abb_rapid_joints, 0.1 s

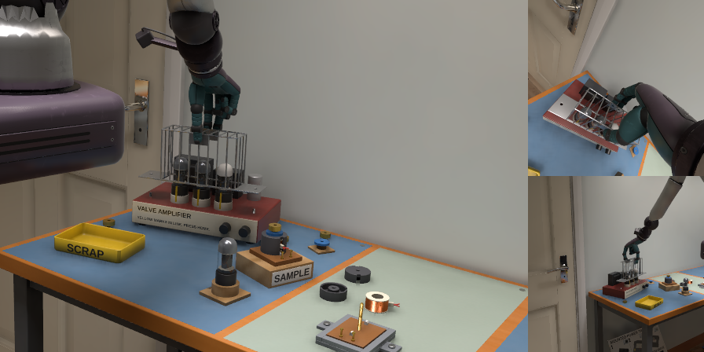R joints -17 46 3 101 -10 -4 6, 578 206 188, 0 0 -100, 92 39 0, 47, tips 15 12 124, 24 74 126, 7 74 125, -10 41 59, -21 40 54. Torso joints 878. Camera -397 -735 473, 75 61 -26, 64 -76 7
MoveAbsJ [-17.1,45.6,2.9,101.1,-10.1,-3.8,6.0], vmax, fine, tool0;
g_MoveTo 47.4;
Set_thumb [15.3,11.7,124.3];
Set_index [23.6,74.1,125.7];
Set_middle [6.6,74.2,125.3];
Set_ring [-9.8,40.5,58.9];
Set_little [-21.4,39.8,53.5];
Set_torso [878.3];

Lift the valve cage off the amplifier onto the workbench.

MoveAbsJ [-15.5,40.1,5.0,101.5,-10.4,1.7,5.8], vmax, fine, tool0;
g_MoveTo 32.5;
Set_thumb [16.3,28.8,122.3];
Set_index [22.7,64.8,124.2];
Set_middle [6.3,65.9,123.1];
Set_ring [-9.9,41.2,57.4];
Set_little [-21.2,40.2,52.5];
